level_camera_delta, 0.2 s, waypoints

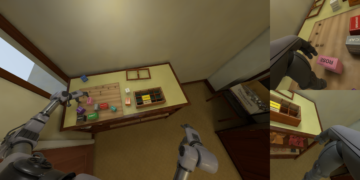R 318 680 23, 0 100 0, 34 0 94, 96, tips 15 -12 123, 26 105 124, 5 106 125, -16 106 122, -40 102 103. L -497 819 340, 0 100 1, -63 1 -77, 66, tips 15 -7 125, 24 -87 126, 5 -88 125, -11 -40 66, -27 -37 59. Base. Camera 1783, 0 88 47, 100 0 0

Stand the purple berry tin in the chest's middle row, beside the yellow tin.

R500500500500500500500t500500500 L500500500500500500499t500501500i500500500m500501500r500500500l500500500 B497478550
